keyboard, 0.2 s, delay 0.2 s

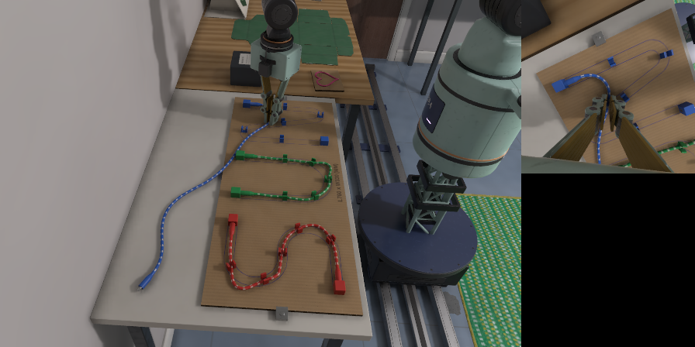R 64 735 1016, 0 100 0, 82 0 -57, 6. Camera 757, 3 70 72, 100 -4 0

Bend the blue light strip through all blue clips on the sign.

> r5 x6
